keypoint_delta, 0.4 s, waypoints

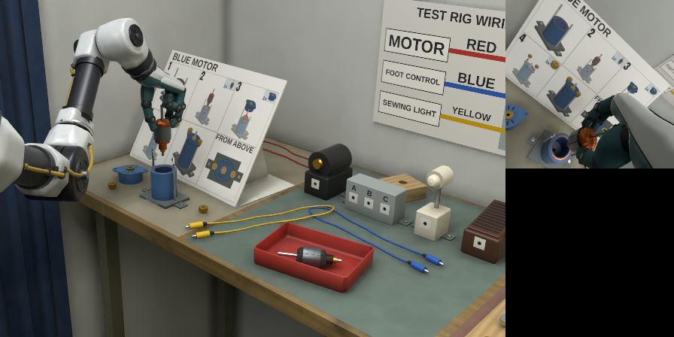R -188 436 1331, 0 100 0, 68 0 73, 29, tips 14 23 124, 24 67 126, 6 68 126, -10 42 56, -22 42 51. Base. Camera 1477, 1 38 93, 100 -2 0

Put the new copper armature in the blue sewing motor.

R500556500510500511490500490t502528491i498484495m500488495r500500500l500500500 B500500500
